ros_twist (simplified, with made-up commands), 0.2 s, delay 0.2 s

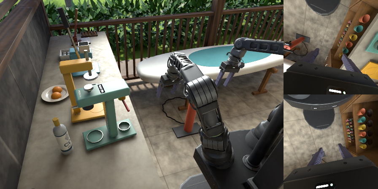R 405 -66 169, -1 22 -97, -2 97 22, 61. L 447 283 140, 20 9 -98, -14 99 6, 92. Camera -384 674 856, 75 -22 -62, -28 -96 0

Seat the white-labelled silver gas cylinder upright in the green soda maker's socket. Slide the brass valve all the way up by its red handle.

right_twist: {linear: {x: -0.050, y: 0.229, z: 0.039}, angular: {x: 0.37, y: 0.00, z: 0.04}}
right_gripper: {position: 0.037}
left_twist: {linear: {x: -0.159, y: 0.164, z: -0.012}, angular: {x: 0.13, y: -0.32, z: 0.22}}
left_gripper: {position: 0.092}
